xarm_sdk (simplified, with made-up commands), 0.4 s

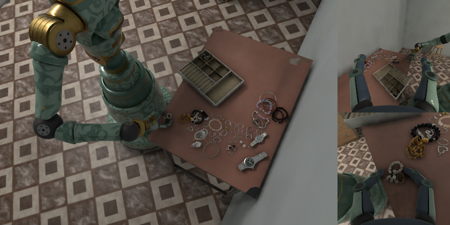R 358 -135 9, 31 76 -57, 91 -40 -5, 32, tips 0 -22 97, 0 22 97. L 353 237 284, 39 -92 -7, -92 -39 -4, 83, tips 0 50 96, 0 -49 97. Camera 607 -375 822, -28 29 -91, 86 50 -11
right.set_servo_cartesian([357.9, -135.0, 9.4, -174.9, -55.1, 62.0])
right.set_gripper_position(329)
right.move_thumb(0.0, -21.5, 96.7)
right.move_index(0.0, 21.5, 96.9)
left.set_servo_cartesian([353.4, 236.5, 284.3, -147.0, -85.3, -99.9])
left.set_gripper_position(850)
left.move_thumb(0.0, 49.7, 96.4)
left.move_index(0.0, -49.4, 96.7)

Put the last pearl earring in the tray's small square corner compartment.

right.set_servo_cartesian([357.3, -134.8, 7.5, -174.6, -55.0, 61.8])
right.set_gripper_position(250)
right.move_thumb(0.0, -15.5, 96.7)
right.move_index(0.0, 16.1, 96.7)
left.set_servo_cartesian([353.6, 236.3, 284.2, -145.9, -85.3, -101.0])
